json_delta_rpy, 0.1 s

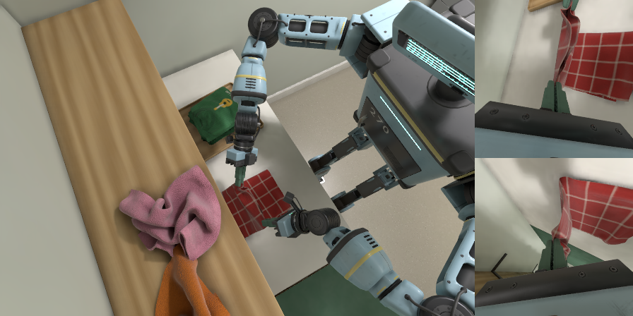R 561 -96 149, 42 68 -60, -77 -8 -64, 2. L 536 66 148, 57 -34 -75, -81 -11 -57, 2. Base. Camera 670 116 1044, -15 -31 -94, -91 42 0

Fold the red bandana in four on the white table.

{"right": {"position": {"x": -9.6, "y": -1.4, "z": -7.3}, "grip": 0.00}, "left": {"position": {"x": -10.5, "y": -1.3, "z": -6.8}, "rotation": {"roll": 0.4, "pitch": 0.7, "yaw": 0.4}, "grip": 0.00}}
